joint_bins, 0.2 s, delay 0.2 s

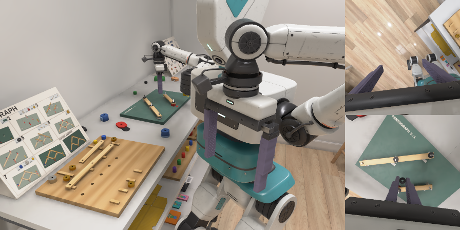R joints 94 146 -77 84 -94 105 -35, -79 -696 897, 1 1 -100, -47 -88 -2, 20. L joints -9 138 37 105 -39 94 -143, 349 269 1106, 0 0 -100, 0 -100 0, 128. Torso joints 271. Base. Camera 706 571 1442, -51 -74 -43, -82 57 -2

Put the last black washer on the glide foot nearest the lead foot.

123 109 123 68 125 116 89 1 128 128 128 128 128 128 128 255 128 128 128 128
